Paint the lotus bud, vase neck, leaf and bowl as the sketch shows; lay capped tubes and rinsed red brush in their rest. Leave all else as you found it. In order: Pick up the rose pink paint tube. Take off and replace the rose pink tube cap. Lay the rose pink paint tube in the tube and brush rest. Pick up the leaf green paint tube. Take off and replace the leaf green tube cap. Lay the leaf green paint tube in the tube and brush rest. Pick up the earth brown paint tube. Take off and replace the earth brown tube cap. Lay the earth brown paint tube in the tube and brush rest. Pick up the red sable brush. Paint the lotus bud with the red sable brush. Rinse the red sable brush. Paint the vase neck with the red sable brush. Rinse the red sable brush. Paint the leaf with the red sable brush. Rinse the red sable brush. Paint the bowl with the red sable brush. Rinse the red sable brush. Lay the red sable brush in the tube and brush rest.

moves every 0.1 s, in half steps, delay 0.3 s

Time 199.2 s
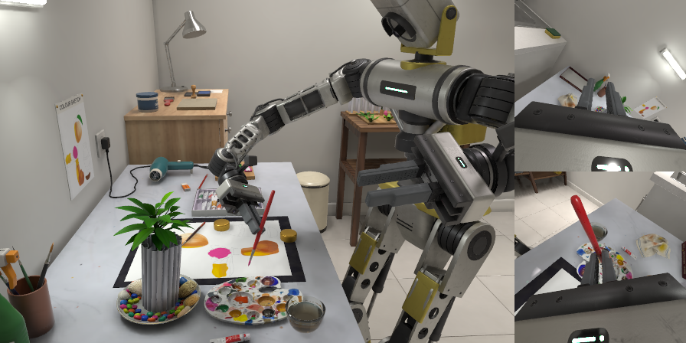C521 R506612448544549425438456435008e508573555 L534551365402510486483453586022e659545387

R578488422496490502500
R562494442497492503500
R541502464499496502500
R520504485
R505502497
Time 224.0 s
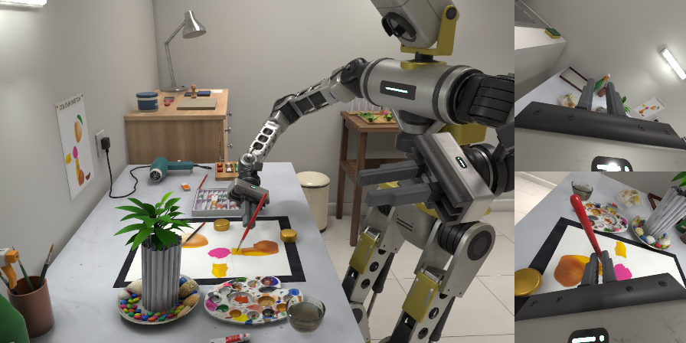C521 R494629491503547412416454472008e525574596 L534551365402510486483453586022e659545387

R522500514
R521500512
R515500507
R502500501
R491500498
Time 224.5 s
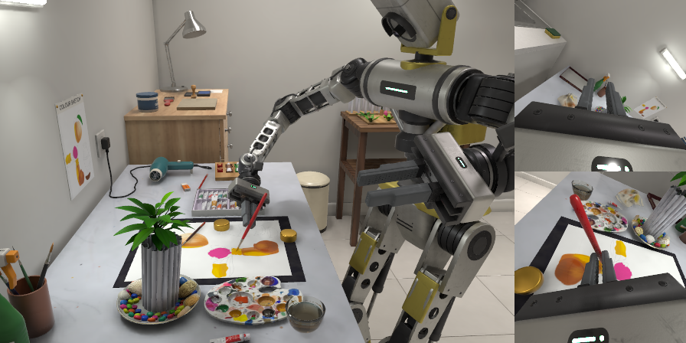C521 R496629493503547412416453472008e527572599 L534551365402510486483453586022e659545387

R480500496
R477500496
R478500498
R486500498
R497502500
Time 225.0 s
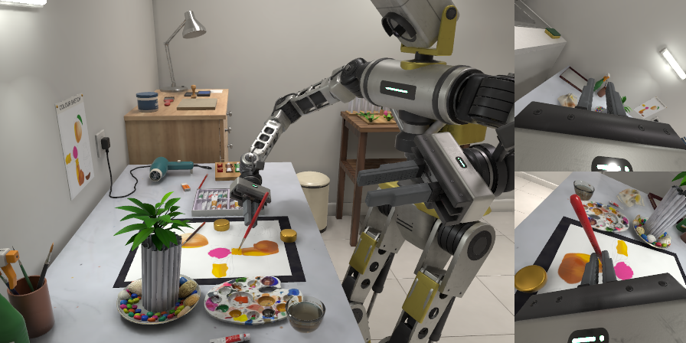C521 R495629493503547412416454472008e526573598 L534551365402510486483453586022e659545387

R509502505
R519500511
R525500513
R524500509
R515500504
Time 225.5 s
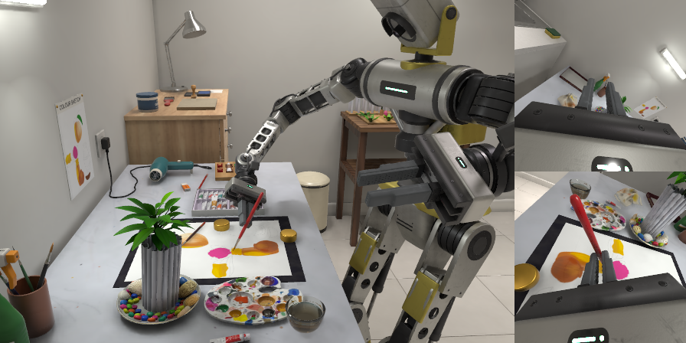C521 R494629494503547412416453472008e526573599 L534551365402510486483453586022e659545387

R496500502
R479500500
R473500498
R475500495
R486500498
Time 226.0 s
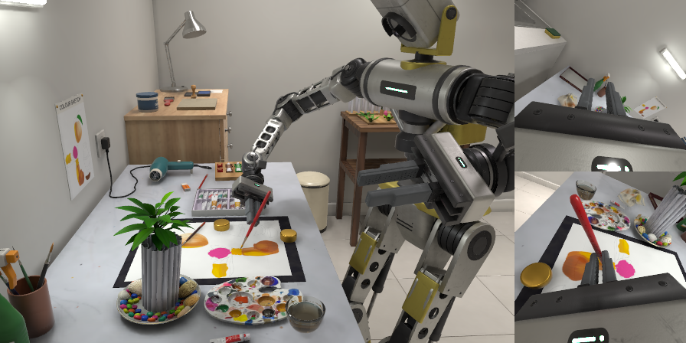C521 R496629496503547412416453472008e527572600 L534551365402510486483453586022e659545387

R497502503
hold
R505500504
hold
hold
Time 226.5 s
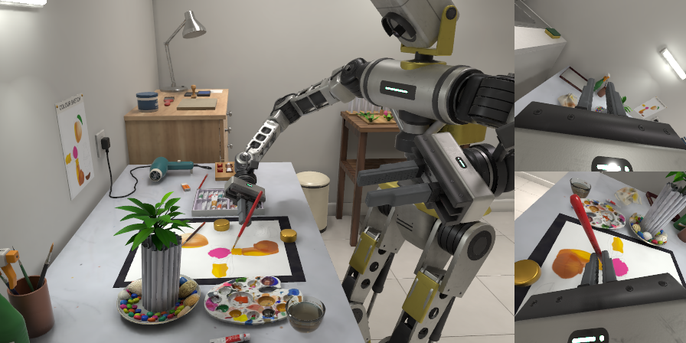C521 R492629496503547412416453472008e526573599 L534551365402510486483453586022e659545387

R500496500
R500486500
R500470500
R500460500
R500472500
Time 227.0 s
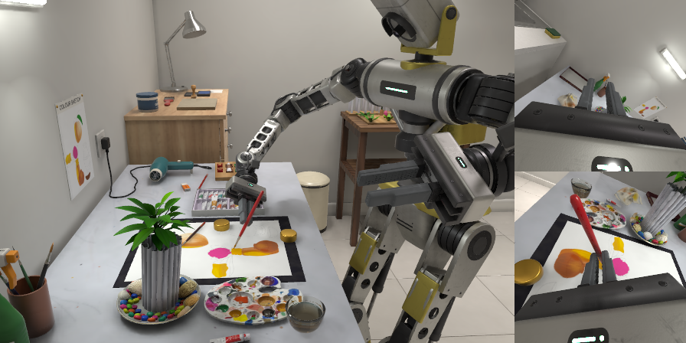C521 R493629496503548412416454472008e526572600 L534551365402510486483453586022e659545387

hold
hold
hold
R505486481498496499500
R513472456500494497500
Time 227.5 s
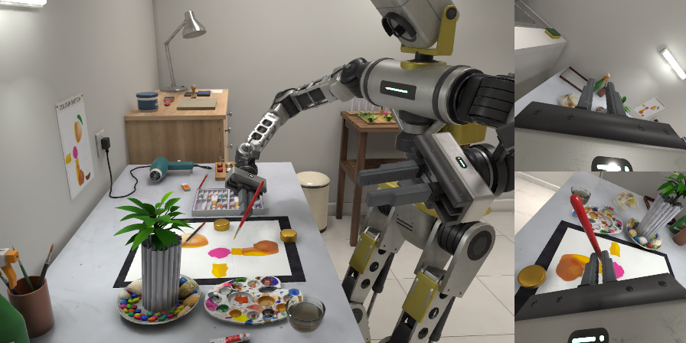C521 R493622496503548412416453472008e526568601 L534551365402510486483453586022e659545387

R524470421501490496500
R538476393498486496500
R548480381498484496500
R554482380500484497500
R557480383500484500500
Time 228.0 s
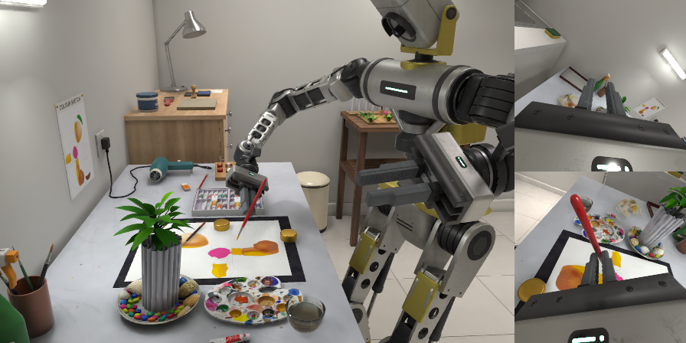C521 R497617483510547412417455467008e519569591 L534551365402510486483453586022e659545387

R561480384500486503500
R564482387500486503500
R566482388500486503500
R567482392502486504500
R565486401500488506500
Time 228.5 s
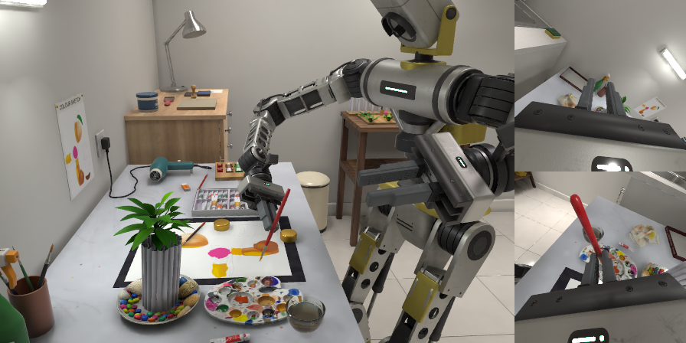C521 R513612450523546415423456455008e507569563 L534551365402510486483453586022e659545387

R552498426500492506500
R533506455500496503500
R514506480
R504502495
hold
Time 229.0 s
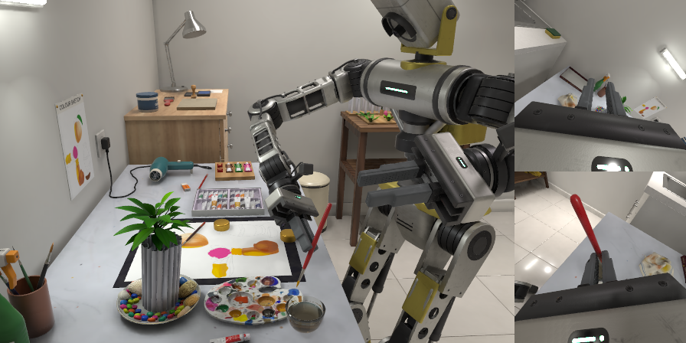C521 R530609424531548418430453446008e506566538 L534551365402510486483453586022e659545387

hold
hold
hold
R499500502
hold
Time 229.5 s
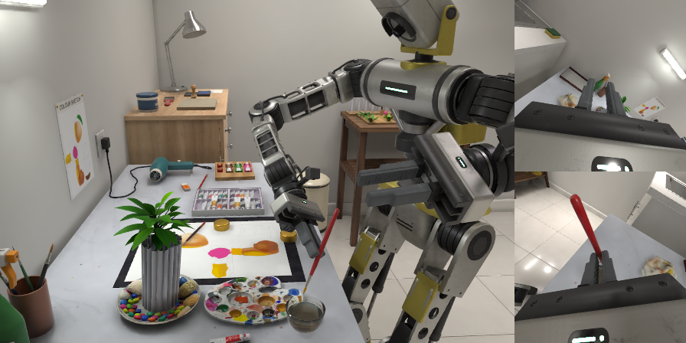C521 R531610423531548418430453446008e507566538 L534551365402510486483453586022e659545387

hold
hold
R500520500
R503542500
R504552498
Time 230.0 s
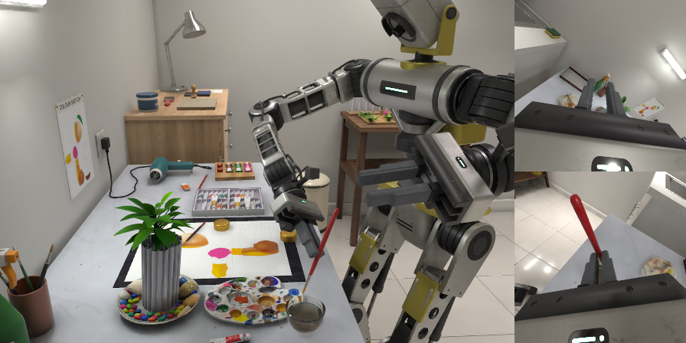C521 R530610423531548418430453446008e507566538 L534551365402510486483453586022e659545387

R501552498
R502540501
R500528500
R500524500
R498520499
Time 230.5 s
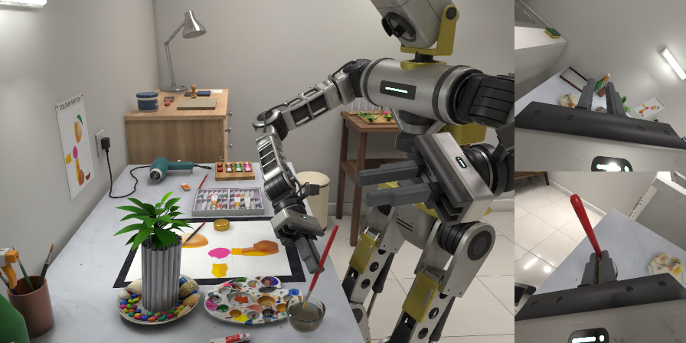C521 R531621423531548418430453446008e511576537 L534551365402510486483453586022e659545387

R490512497
R484504491
R502500488
R521498491
R523500507
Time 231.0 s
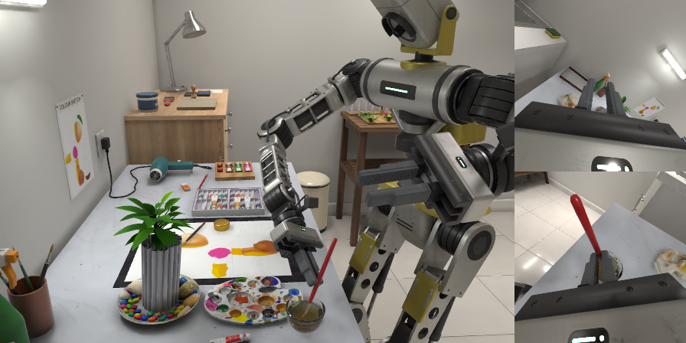C521 R529626422531548418430453446008e514580536 L534551365402510486483453586022e659545387

R515500523
R492500525
R477500515500498500500
R477500493
R487500476
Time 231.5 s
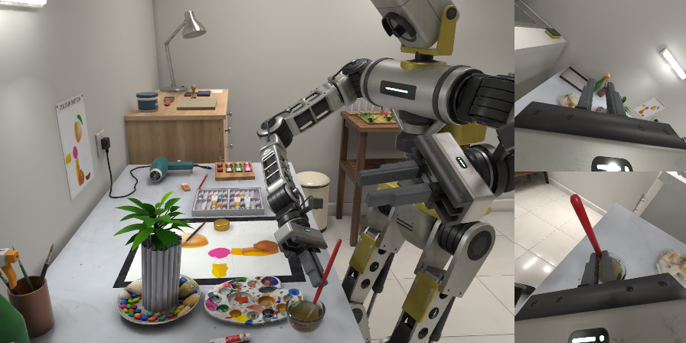C521 R533626424531548418430453446008e512578538 L534551365402510486483453586022e659545387

R508500475
R522500487
R523500507
R515500523
R492500525
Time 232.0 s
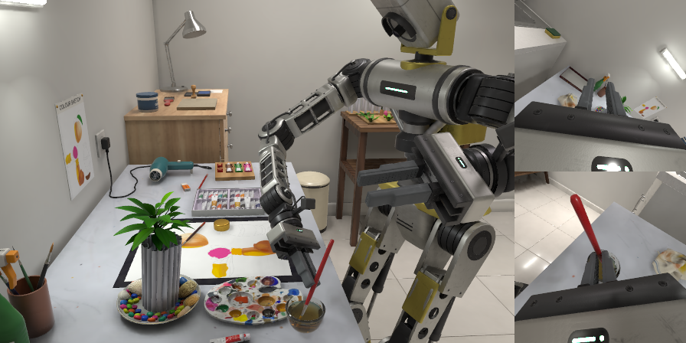C521 R531626421531548418430453446008e514579535 L534551365402510486483453586022e659545387

R477498515
R477500493
R487500476
R508500475
R522500487
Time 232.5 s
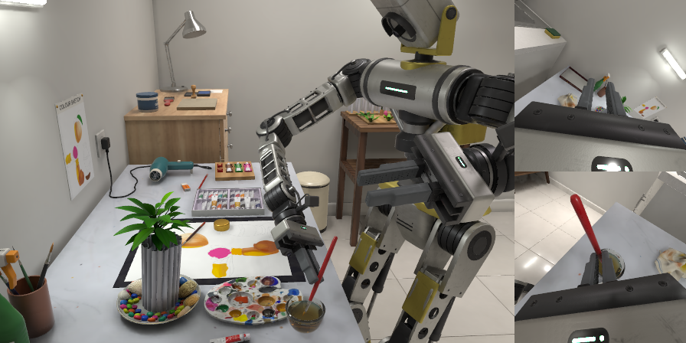C521 R530626425531548418430453446008e513579538 L534551365402510486483453586022e659545387

R523500507
R515500523
R492500525
R477500515
R477500493
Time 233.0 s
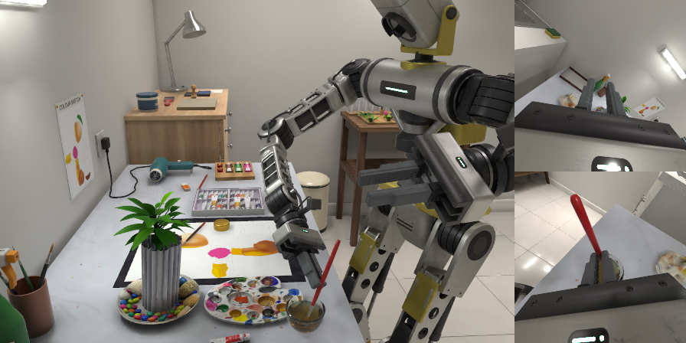C521 R533626422531548418430453446008e513578537 L534551365402510486483453586022e659545387

R487500476
R508500475
R522500487
R523500507
R515500523
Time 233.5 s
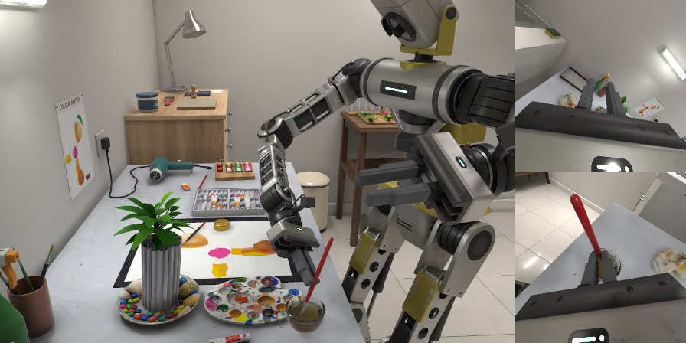C521 R529626422531548418430453446008e514580536 L534551365402510486483453586022e659545387

R492500525
R480500515
R487500497
R502496486
R506478487
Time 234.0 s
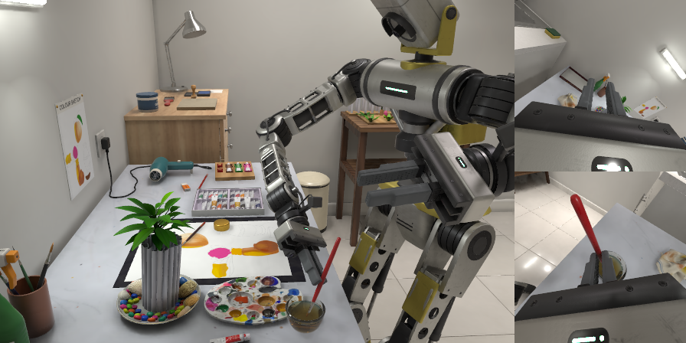C521 R531626425531548418430453446008e512579539 L534551365401510486483453586022e659545387

R501458496
R500448500
R499454502
R500474500
R500492500
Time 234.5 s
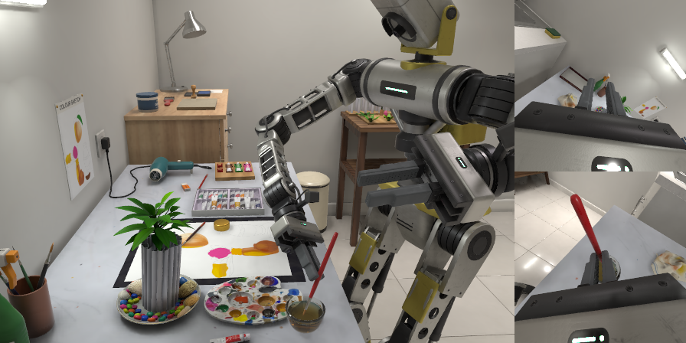C521 R531620423531548418430453446008e509572537 L534551365402510486483453586022e659545387

hold
hold
hold
hold
R480486499500506500500
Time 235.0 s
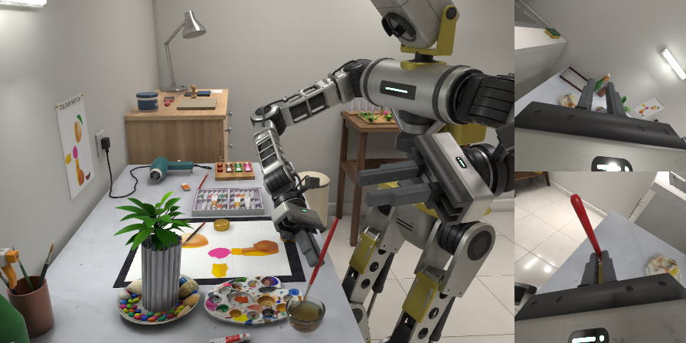C521 R531615423531548418430453446008e508570537 L534551365402510486483453586022e659545387

R455476501502512501500e489480509
R419492510502522501500e489484519
R394514518500532500500
R414530519500528500500
R449538514500520500500
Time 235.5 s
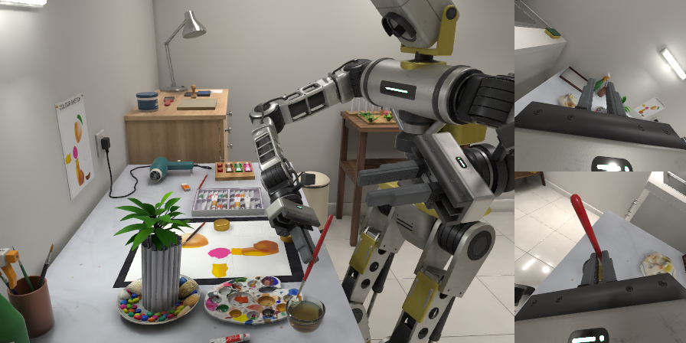C521 R524612423526549417427453450008e506567540 L534551365402510486483453586022e659545387

R478528508
hold
hold
R500500500
hold
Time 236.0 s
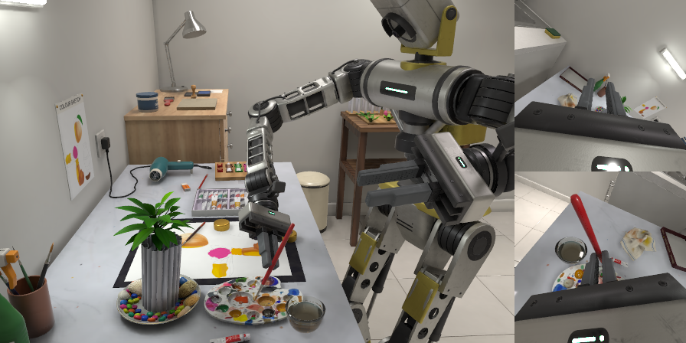C521 R508619427510549413419453465008e506568542 L534551365402510486483453586022e659545387

R500504500
R500524500
R497544500
R498546499
R500536500499502502500
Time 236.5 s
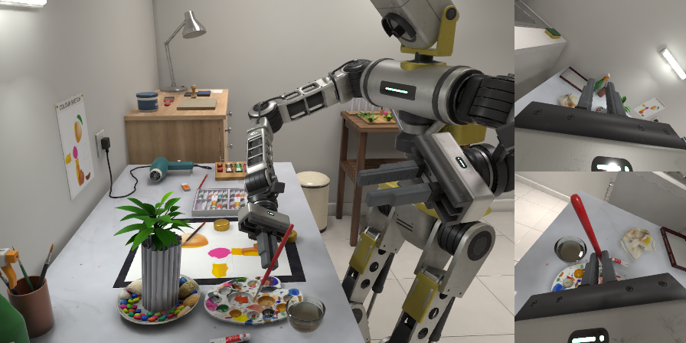C521 R508620427510549413419453465008e507570542 L534551365402510486483453586022e659545387

R500520500
R497506500500500500500
R498500499
R501500498
R503500500
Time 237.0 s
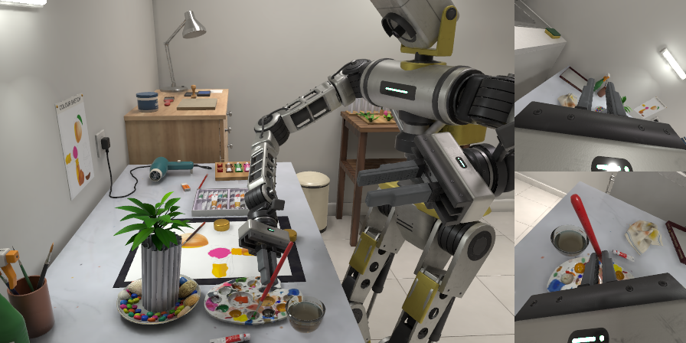C521 R507629427509548413419453465008e511578542 L534551365402510486483453586022e659545387

R503500503
R500500503
R497500503
R497500500
R500496497
